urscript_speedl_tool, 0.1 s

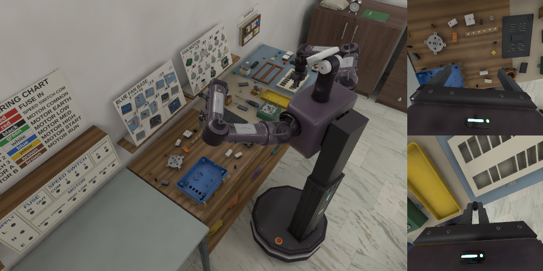R 562 1350 1589, 0 100 1, 85 -1 52, 12. L -37 1156 1106, -12 98 16, 80 0 60, 110. Base. Camera 1440, -5 76 65, 100 6 0

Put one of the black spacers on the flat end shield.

speedl(in_tool([-0.002, -0.222, -0.072, 0.01, 0.06, -0.71]), a=5) # right
rq_move(255) # right
speedl(in_tool([0.000, 0.000, 0.000, 0.00, 0.00, 0.00]), a=5) # left
rq_move(0) # left
set_base([0.000, 0.000, 0.00])
